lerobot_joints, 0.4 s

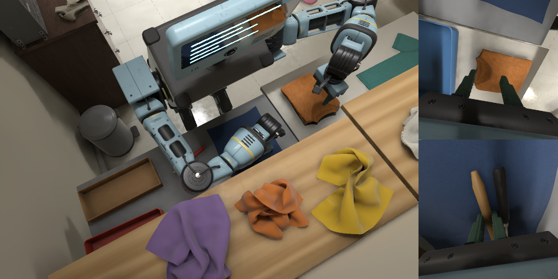R joints 114 0 -98 104 83 -97 15, 354 38 20, 0 -21 -98, 100 1 0, 17. L joints 136 80 -85 138 106 -101 -31, 336 330 190, 0 0 -100, -100 1 0, 50. Torso joints 335. Base. Camera 610 -234 1045, -35 13 -93, 47 88 -6
{"right_j1.pos": 113.9, "right_j2.pos": -0.2, "right_j3.pos": -97.5, "right_j4.pos": 104.0, "right_j5.pos": 83.4, "right_j6.pos": -96.5, "right_j7.pos": 14.5, "right_grip.pos": 15, "left_j1.pos": 136.4, "left_j2.pos": 79.8, "left_j3.pos": -84.8, "left_j4.pos": 138.0, "left_j5.pos": 106.4, "left_j6.pos": -101.2, "left_j7.pos": -30.7, "left_grip.pos": 46, "t1.pos": 334.8, "forward.pos": 0.0, "left.pos": 0.0, "turn_left.pos": 0.0}

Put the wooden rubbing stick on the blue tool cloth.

{"right_j1.pos": 113.5, "right_j2.pos": -0.2, "right_j3.pos": -97.8, "right_j4.pos": 103.7, "right_j5.pos": 82.9, "right_j6.pos": -96.3, "right_j7.pos": 14.4, "right_grip.pos": 10, "left_j1.pos": 136.4, "left_j2.pos": 79.8, "left_j3.pos": -84.8, "left_j4.pos": 138.0, "left_j5.pos": 106.4, "left_j6.pos": -101.2, "left_j7.pos": -30.7, "left_grip.pos": 46, "t1.pos": 334.7, "forward.pos": -0.2, "left.pos": 0.0, "turn_left.pos": 0.0}
